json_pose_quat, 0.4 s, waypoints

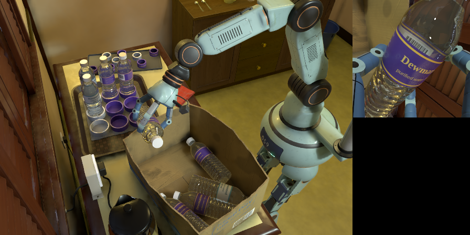R 648 6 284, 65 20 -73, 75 -30 59, 76, tips 0 -46 152, 38 24 146, -41 22 146. Base. Camera 835 645 1021, -28 -62 -73, -91 41 0
{"arm": {"position": [0.648, 0.006, 0.284], "rotation": [0.132, 0.731, 0.577, 0.340], "gripper": 0.076, "thumb": [0.000, -0.046, 0.152], "index": [0.038, 0.024, 0.146], "middle": [-0.041, 0.022, 0.146]}, "base": [0.000, 0.000, 0.000]}

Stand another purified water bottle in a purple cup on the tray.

{"arm": {"position": [0.666, -0.073, 0.293], "rotation": [0.213, 0.805, 0.384, 0.399], "gripper": 0.061, "thumb": [0.000, -0.023, 0.149], "index": [0.034, 0.008, 0.143], "middle": [-0.036, 0.007, 0.143]}}
